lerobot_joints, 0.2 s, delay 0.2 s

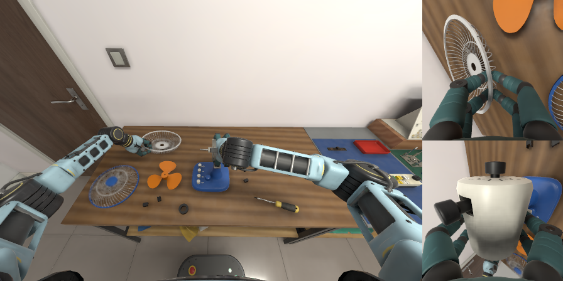R joints 61 33 -75 121 -151 85 79, 498 -34 236, 65 14 -75, -75 2 -66, 81, tips 19 -46 131, 19 51 131, -19 51 132, -19 -47 132. L joints 50 46 -56 60 78 -54 -28, 627 352 82, 40 -24 -89, -76 45 -46, 0, tips 19 3 128, 19 -7 131, -19 -7 131, -19 4 129. Torso joints 780. Base. Head 0 47. Camera 136 2 680, 68 0 -73, 0 -100 0
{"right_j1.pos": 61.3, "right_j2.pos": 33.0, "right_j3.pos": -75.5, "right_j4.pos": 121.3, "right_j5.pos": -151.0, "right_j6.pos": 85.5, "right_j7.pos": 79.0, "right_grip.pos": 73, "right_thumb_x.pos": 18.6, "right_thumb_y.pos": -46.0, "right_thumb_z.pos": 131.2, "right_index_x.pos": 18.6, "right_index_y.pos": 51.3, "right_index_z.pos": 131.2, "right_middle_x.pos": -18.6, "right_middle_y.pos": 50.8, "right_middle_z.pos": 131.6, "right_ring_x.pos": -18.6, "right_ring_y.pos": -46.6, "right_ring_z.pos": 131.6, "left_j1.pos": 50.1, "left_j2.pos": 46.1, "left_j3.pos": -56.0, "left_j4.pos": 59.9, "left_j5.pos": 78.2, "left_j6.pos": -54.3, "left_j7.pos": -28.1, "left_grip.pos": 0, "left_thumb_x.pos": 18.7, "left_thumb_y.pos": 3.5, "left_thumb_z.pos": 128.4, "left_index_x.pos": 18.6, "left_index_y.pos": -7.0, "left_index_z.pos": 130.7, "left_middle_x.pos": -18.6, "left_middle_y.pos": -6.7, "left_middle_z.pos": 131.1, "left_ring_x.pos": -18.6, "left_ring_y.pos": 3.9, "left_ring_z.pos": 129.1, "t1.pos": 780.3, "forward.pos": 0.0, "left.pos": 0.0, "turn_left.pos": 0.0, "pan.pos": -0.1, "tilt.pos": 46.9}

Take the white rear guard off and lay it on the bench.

{"right_j1.pos": 61.5, "right_j2.pos": 33.0, "right_j3.pos": -75.5, "right_j4.pos": 121.5, "right_j5.pos": -150.8, "right_j6.pos": 86.0, "right_j7.pos": 78.8, "right_grip.pos": 59, "right_thumb_x.pos": 18.3, "right_thumb_y.pos": -6.9, "right_thumb_z.pos": 123.2, "right_index_x.pos": 16.6, "right_index_y.pos": -9.7, "right_index_z.pos": 112.3, "right_middle_x.pos": -20.6, "right_middle_y.pos": -14.2, "right_middle_z.pos": 111.6, "right_ring_x.pos": -20.6, "right_ring_y.pos": 13.4, "right_ring_z.pos": 111.6, "left_j1.pos": 47.8, "left_j2.pos": 40.6, "left_j3.pos": -55.7, "left_j4.pos": 50.1, "left_j5.pos": 79.5, "left_j6.pos": -49.1, "left_j7.pos": -34.7, "left_grip.pos": 0, "left_thumb_x.pos": 17.7, "left_thumb_y.pos": -23.3, "left_thumb_z.pos": 109.6, "left_index_x.pos": 18.6, "left_index_y.pos": 38.2, "left_index_z.pos": 83.6, "left_middle_x.pos": -18.6, "left_middle_y.pos": 39.5, "left_middle_z.pos": 83.0, "left_ring_x.pos": -18.6, "left_ring_y.pos": -36.0, "left_ring_z.pos": 89.2, "t1.pos": 780.3, "forward.pos": 0.0, "left.pos": -0.1, "turn_left.pos": 0.0, "pan.pos": -0.1, "tilt.pos": 46.9}
